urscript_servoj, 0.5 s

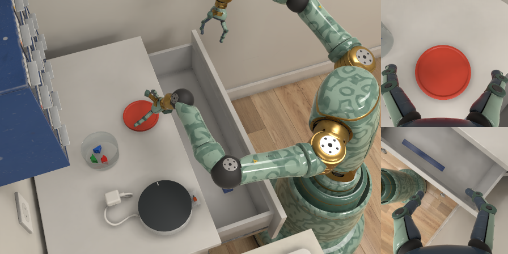R joints 122 32 -85 68 118 -89 46, 527 -83 328, 4 46 -89, 100 -9 0, 58, tips 0 -35 97, 0 34 97. L joints 112 46 -95 89 -127 59 -30, 628 207 239, 77 7 -63, 10 -100 0, 83, tips 0 67 84, 0 -66 86. Torso joints 131. Camera 168 822 1357, 23 -47 -85, -90 -43 0
servoj([2.1361, 0.5536, -1.4801, 1.1834, 2.0679, -1.5574, 0.8094]) # right
rq_move(78) # right
set_thumb([0.000, -0.035, 0.097]) # right
set_index([0.000, 0.034, 0.097]) # right
servoj([1.9619, 0.8002, -1.6649, 1.5485, -2.2174, 1.0299, -0.5173]) # left
rq_move(0) # left
set_thumb([0.000, 0.067, 0.084]) # left
set_index([0.000, -0.066, 0.086]) # left
set_torso([0.131])

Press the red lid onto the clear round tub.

rq_move(77) # right
set_index([0.000, 0.034, 0.096]) # right
servoj([1.9384, 0.7860, -1.6683, 1.5218, -2.2338, 1.0072, -0.5126]) # left
set_thumb([0.000, 0.066, 0.085]) # left
